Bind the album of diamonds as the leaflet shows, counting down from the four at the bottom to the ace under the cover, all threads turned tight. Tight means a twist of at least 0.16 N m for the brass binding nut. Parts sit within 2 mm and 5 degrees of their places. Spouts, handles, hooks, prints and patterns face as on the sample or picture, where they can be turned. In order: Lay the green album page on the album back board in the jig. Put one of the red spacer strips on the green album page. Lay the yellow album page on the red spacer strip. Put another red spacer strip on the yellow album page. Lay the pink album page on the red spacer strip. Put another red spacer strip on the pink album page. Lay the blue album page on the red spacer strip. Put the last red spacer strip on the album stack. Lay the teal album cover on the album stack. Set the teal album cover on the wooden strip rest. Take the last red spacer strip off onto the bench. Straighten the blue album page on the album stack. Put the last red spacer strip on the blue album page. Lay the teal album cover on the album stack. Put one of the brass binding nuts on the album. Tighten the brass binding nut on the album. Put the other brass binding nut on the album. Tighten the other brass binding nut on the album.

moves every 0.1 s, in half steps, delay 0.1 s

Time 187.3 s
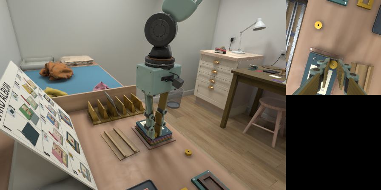C524 R509584375500600501416500446021e584410355

R500502500497588500500
R500502500499588502500
R500502500502588501500
R500502500500588500500
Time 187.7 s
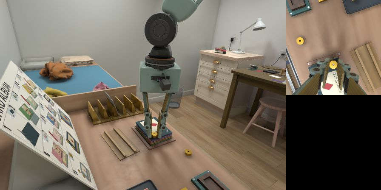C524 R509584375500600500400500505021e584410355

R500502500500588500500
R500502500499588502500
R500502500500588500500
R500502500500590500500
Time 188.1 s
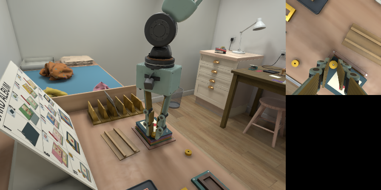C524 R509584375500600501421500562023e584410355

R501502498500590500500
R500502500502588501500
R500500500500586500500
R500500500500586500510
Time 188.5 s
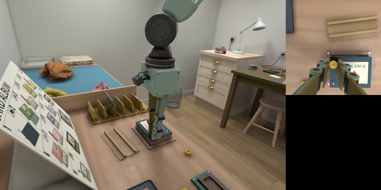C524 R509584375500600501472499596022e584410355

R500500500500562500507
R500500500500530500500
hold
R500500500500498500500
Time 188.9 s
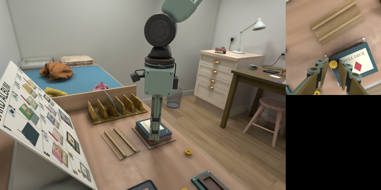C524 R509584375500600501508499600030e584411355

R500500500500472500500
R500500500500440500500
R500500500500420500500
R500500500500416500500
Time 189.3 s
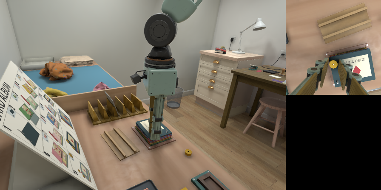C524 R509584375500600501480499598030e584411355

R500500500500416500500
R500500500500416500500
R500500500500416500500
R500500500500416500500
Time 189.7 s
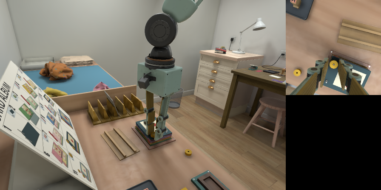C524 R509584375500600501428499569030e584410355

R500500500498416499500
R500498500498416499500
R500500500500416500500
R500500500500416500500
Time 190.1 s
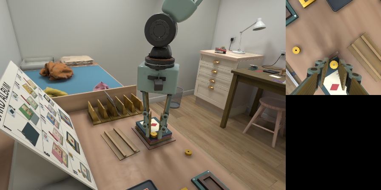C524 R509584375500600500401500516030e584410355

R500500500500416500500
R500500500501416498500
R501500498500416500500
R498500499500416500500
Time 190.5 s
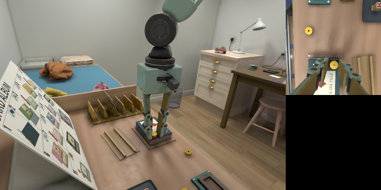C524 R509584375500600501410500457030e584410355

R500500500500416500500
R500500500500416500500
R500500500500416500500
R500500500500416500500
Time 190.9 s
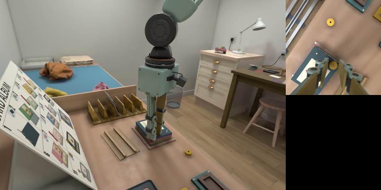C524 R509584375500600500450500413030e584410355

R500500500501416498500
R500500500501416498500
R500500500500416500500
R500500500500416500500
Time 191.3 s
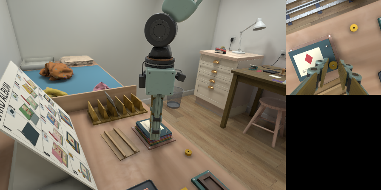C524 R509584375500600501508501400030e584410355

R500498500500418500500
R500500500500420500500
R500500500500442500500
hold
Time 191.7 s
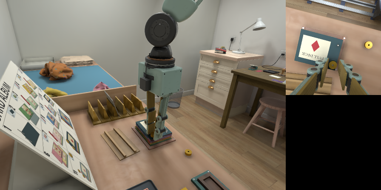C524 R509584375500600500561500421030e584410355

R500500500
R502500501500502500488
hold
hold
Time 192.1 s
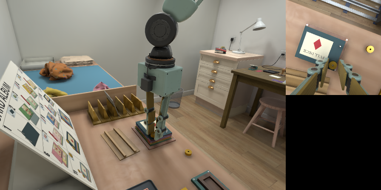C524 R509584375500600500565501424025e584410355

hold
hold
hold
R500500500500534500500
R500502500500568500500
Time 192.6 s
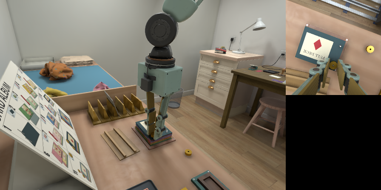C524 R509584375500600500565501424022e584410355

R500502500500586500500
R498502499500586500500
R501502498500586500500
R500502500500588500500
